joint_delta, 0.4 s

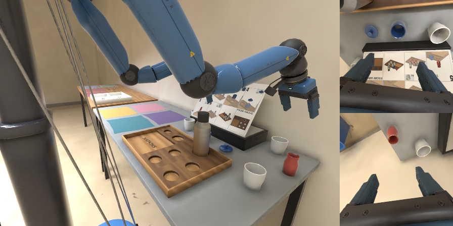R joints 14 28 83 0 -81 1, 686 -370 1079, 48 -13 -87, 26 97 0, 82. L joints -20 24 89 -2 -93 4, 612 31 1056, 33 -9 -94, 26 97 0, 94. Torso joints 831. Base. Camera -14 -579 1233, 53 80 -30, 84 -55 2

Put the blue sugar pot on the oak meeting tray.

R500500500500499500500 L500500501500500500500 T457 B500500500
